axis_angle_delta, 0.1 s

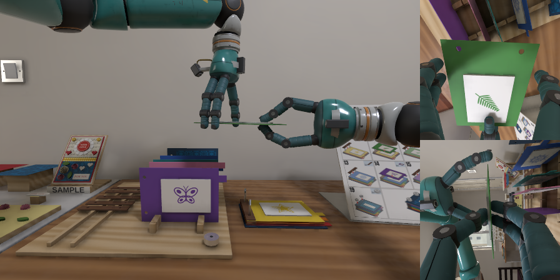R 585 203 214, -22 98 0, 0 0 -100, 0, tips 0 -9 145, 12 7 146, -12 8 147. L 568 296 220, 1 3 -100, 99 14 2, 126, tips 0 73 146, 12 -71 146, -12 -72 147. Base. Head 36 4. Camera 173 53 213, 81 58 -8, 58 -81 0

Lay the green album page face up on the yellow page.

right position: 0.0 0.0 0.0; thumb: 0.0 1.3 -0.6; index: 0.0 -0.9 -0.4; middle: 0.0 -1.0 -0.4
left position: 0.0 0.0 -0.1; rotation: -0.38 -0.92 0.12 0.1; thumb: 0.0 0.0 0.0; index: 0.0 0.0 0.1; middle: 0.0 0.0 0.0
base: 0.0 0.0 0.0
